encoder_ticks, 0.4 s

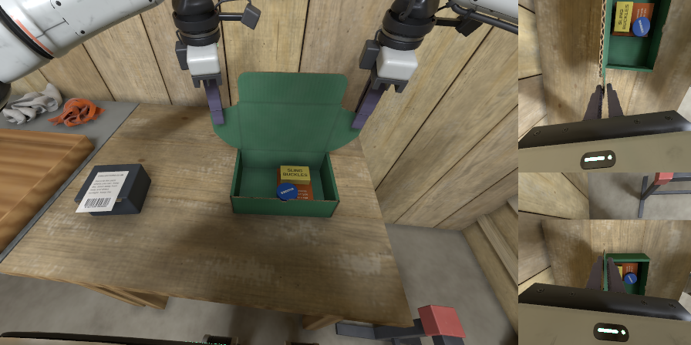R joints 104 34 -91 80 -85 94 -33, 560 -193 195, 12 0 -99, -98 18 -12, 12. L joints 97 24 -80 78 88 -100 -23, 554 125 196, 12 0 -99, -97 -23 -12, 12. Torso joints 315. Base. Camera 147 5 480, 65 4 -76, 6 -100 0
3230,2430,1012,2956,1083,3114,1671,12,3152,2323,1138,2934,3047,913,1785,12,315,0,0,2048

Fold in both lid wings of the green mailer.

3235,2455,1010,3026,1089,3112,1910,5,3155,2342,1132,2997,3063,915,2017,7,314,0,0,2048
